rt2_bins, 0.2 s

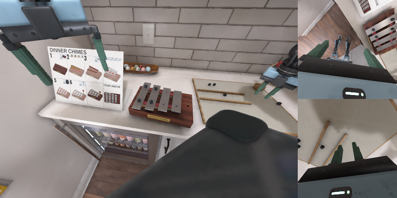R 196 -721 101, 1 1 -100, -99 -17 -1, 30. L 433 -5 318, 0 0 -100, 0 -100 0, 110. Base. Camera 167 -41 437, 61 -36 -71, -51 -86 0

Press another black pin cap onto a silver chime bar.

0 108 87 125 128 128 115 185 128 128 128 128 128 128 0 128 128 128
